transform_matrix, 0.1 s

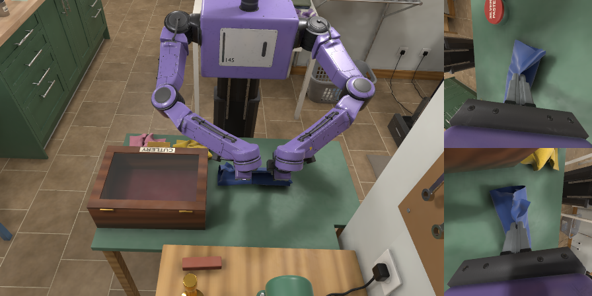R 462 -16 72, -47 1 -88, -88 0 47, 2. L 463 109 73, -47 0 -88, 88 -1 -47, 2. Base. Camera 1150 -117 931, -68 3 -73, 0 100 4
right matrix: -0.005 -0.881 -0.472 0.462 -1.000 0.003 0.005 -0.016 -0.004 0.472 -0.881 0.072; gripper: 0.002
left matrix: 0.009 0.884 -0.467 0.463 1.000 -0.008 0.004 0.109 0.000 -0.467 -0.884 0.073; gripper: 0.002
base: 0.000 0.000 0.000

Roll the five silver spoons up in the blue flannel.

right matrix: -0.006 -0.883 -0.470 0.463 -1.000 0.003 0.006 -0.016 -0.004 0.470 -0.883 0.071; gripper: 0.004
left matrix: 0.008 0.885 -0.466 0.464 1.000 -0.007 0.004 0.108 0.000 -0.466 -0.885 0.073; gripper: 0.000
base: 0.000 0.000 0.001
